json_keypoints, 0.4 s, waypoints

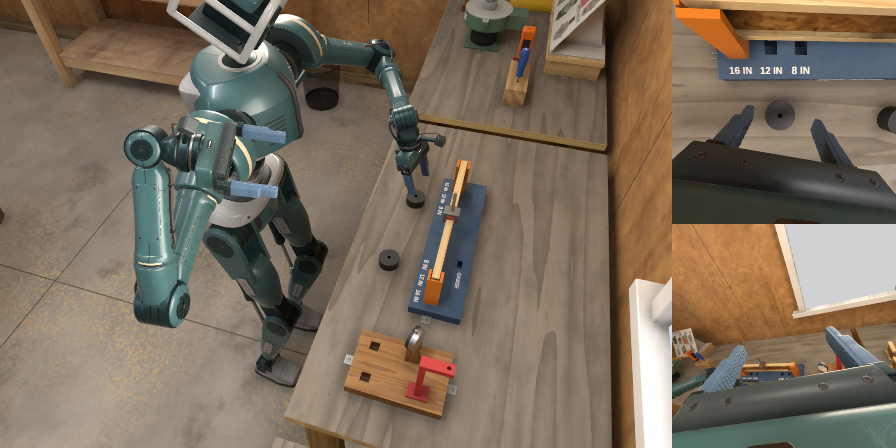R 265 -331 551, 94 29 -19, 27 -96 -11, 110. L 434 172 90, 28 -7 -96, -22 -97 1, 80. Base. Camera 592 -898 1128, -24 61 -75, 94 33 -4
{"right": {"points": [152.4, -365.9, 574.1, 247.1, -268.9, 558.5, 282.8, -393.1, 544.4]}, "left": {"points": [400.3, 181.2, 205.1, 423.1, 123.5, 90.8, 445.3, 220.9, 89.7]}, "base": [0.0, 0.0, 0.000]}

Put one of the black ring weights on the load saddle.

{"right": {"points": [152.3, -365.9, 574.1, 247.0, -268.8, 558.5, 282.7, -393.1, 544.4]}, "left": {"points": [396.1, 180.9, 131.9, 423.7, 125.3, 17.8, 437.6, 224.1, 16.6]}, "base": [0.0, 0.1, 0.000]}
